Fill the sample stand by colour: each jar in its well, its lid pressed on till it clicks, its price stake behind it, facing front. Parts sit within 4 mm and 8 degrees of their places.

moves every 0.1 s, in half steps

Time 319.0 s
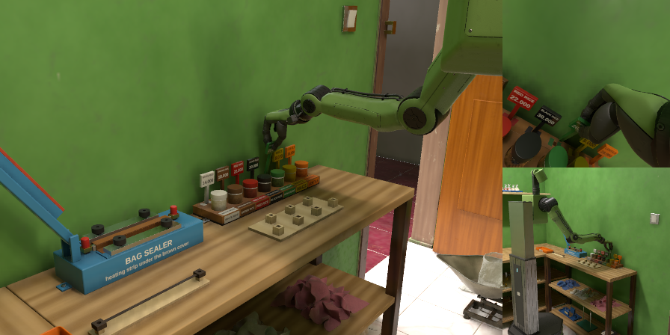C518 R513596600485594531434467567004t515536624i523554626m507556625r490543556e594554522

R500516500
hold
hold
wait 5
R498502500
R498506500
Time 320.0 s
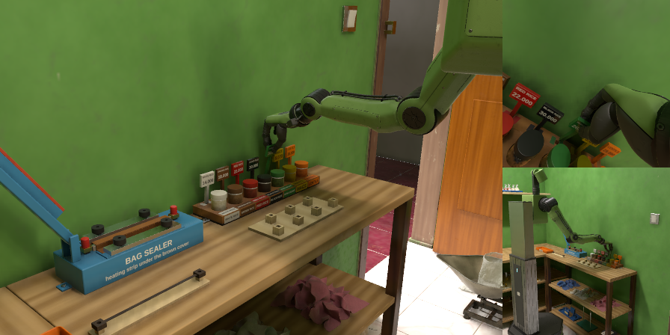C518 R513597600485594531434467567004t515536624i523554626m507556625r490543556e593554522

R500510500
R500512500498500500500
R498512500
R498510500500500502500
R500508500
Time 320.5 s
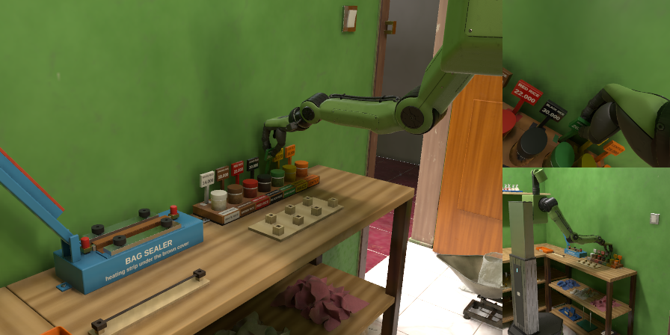C518 R513600600484594530434467568004t515536624i523554626m507556625r490543556e592553522

R500510500
R500508502
R498506502
R498506502
R498504502
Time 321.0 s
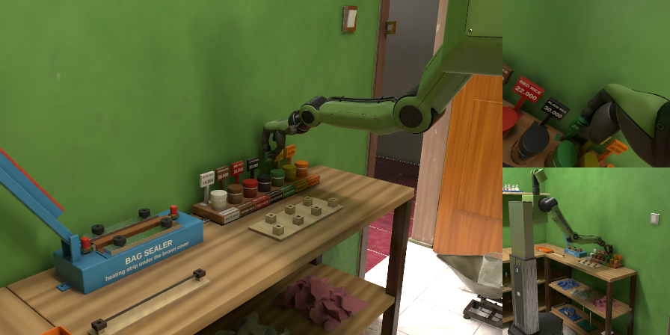C518 R513602600484594530434467568004t515536624i523554626m507556625r490543556e591553522

R495502503504498503500
R495502503507496505500
R498502502507496505500
R500502500507496507500
R500502500509496508500
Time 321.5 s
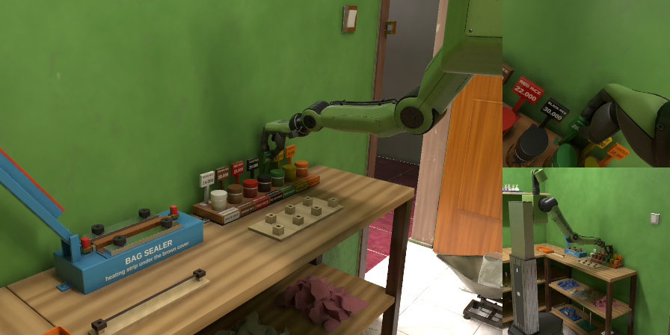C518 R512603601479592534434461564004t515536624i523554626m507556625r490543556e592553522

R498504502509496508500
R497504504509496508500
R495504503509496508500
R495506503509496506500
R496506501507496505500
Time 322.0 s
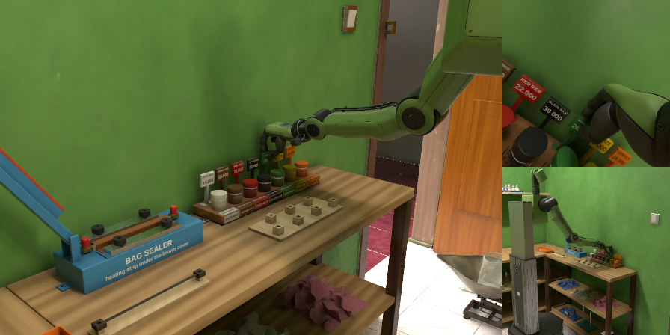C518 R511604602472587541434451557004t515537623i524555626m507557626r490543556e593554521

R496506501507496505500
R498506502507498505500
R497504504505498505500
R497504504505498505500
R498506502506498503500
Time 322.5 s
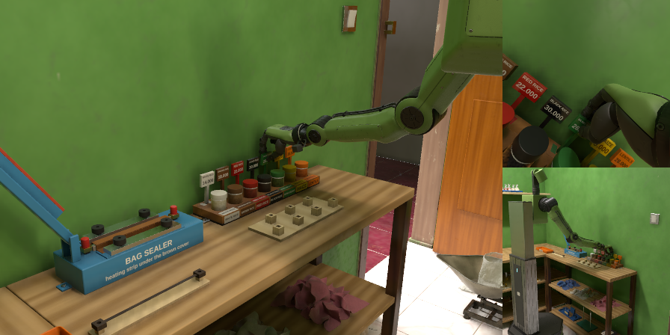C518 R510605603467583545435446553004t515537623i524556626m507558626r490543556e592553521

R498506502504498503500t502509497i499492497m499493496
hold
hold
hold
R500502500t501505499i499495499m499495498
R500504500t500501500i500499500m500499500
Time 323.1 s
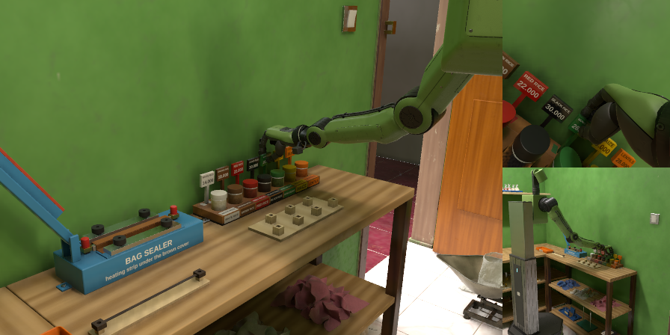C518 R510605603467583545435445553005t515537623i525556627m506558626r490543556e591553521

Rt500499500i500501500m500501500
Rt500498500i499502500m500503500
Rt500497500i499502499m500503499
hold
R500496500t500497500i500503500m500502500
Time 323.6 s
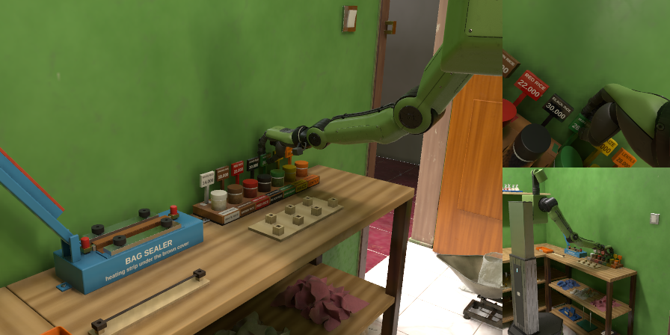C518 R510606603466583545435445552011t515534623i524559626m506561626r490543556e591553521

R502484498i500506500m500503500r500499503
R502472498t500499501i500505500m500502500r500498506
R507464493502500502500t500499501i500502500r500497507
R517460487503498507500t500495501i500504500m500504500r500498506
R535460472506496513500t500487500i499512499m500512499
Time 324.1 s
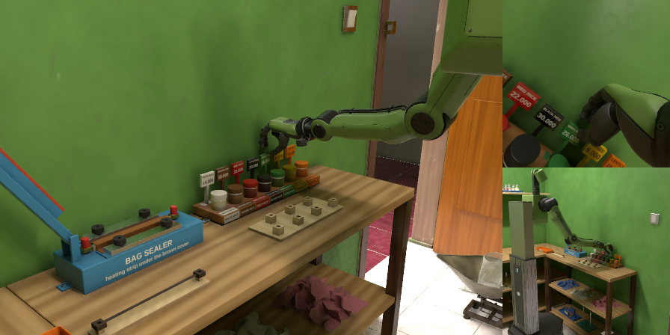C518 R511599601465581546436443552019t515530624i524564626m507565626r490540564e597556520

R552454460510492522500t500479500i499519499m500519499r500500502
R561452452510488524500t500475500i500524500m500524500
R563450450510486526500t500473500i500525500m500525500
R561450452508482524500t500477498i500522499m500523500
R557452455506480521500
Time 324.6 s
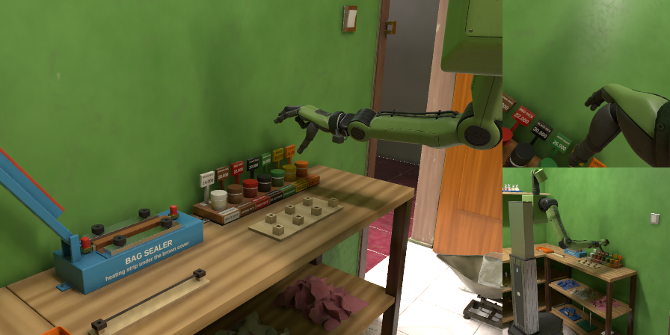C518 R527584588442567547445426538096t515492624i524603625m507603626r490540566e624559514

R545462463503482517500
R533474475502486513500
R517486487501492506500
hold
hold
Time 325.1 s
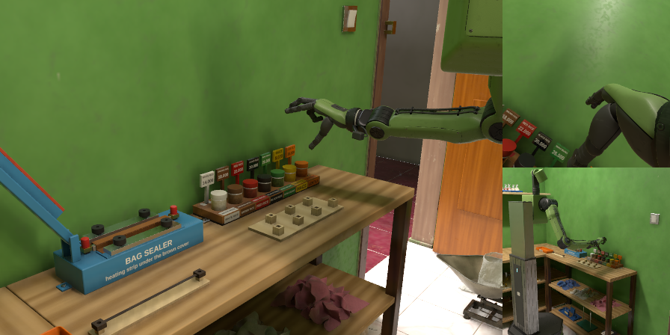C518 R533579584433562542448421533096t515488623i524605624m507606625r490540566e636556515

hold
hold
hold
R502500502
hold
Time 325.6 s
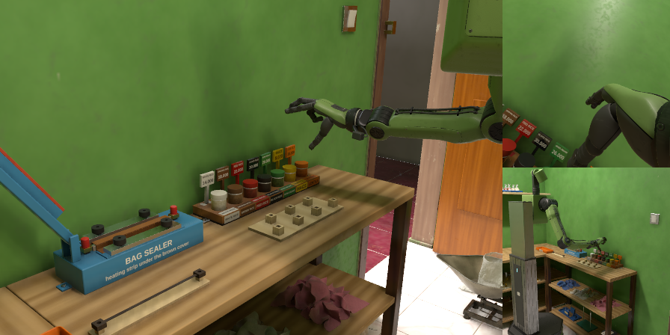C518 R533579584434562542447421533096t515488623i524605624m507606625r490540566e636556515

hold
hold
hold
hold
hold
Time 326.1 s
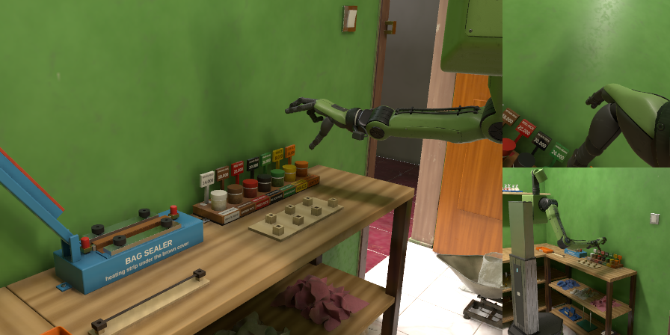C518 R533579584434562542447421533096t515488623i524605624m507606625r490540566e636556515

hold
hold
hold
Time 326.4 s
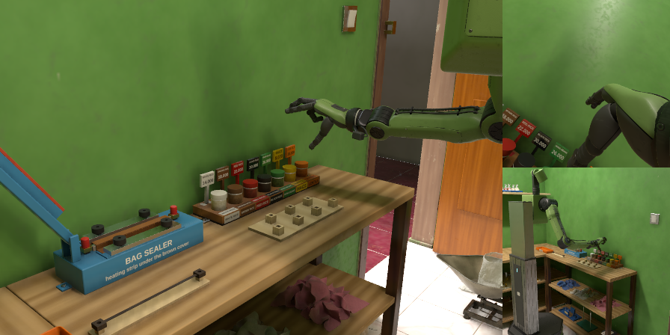C518 R533579584434562542447421533096t515488623i524605624m507606625r490540566e636556515

hold
hold
hold
hold
hold
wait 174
done
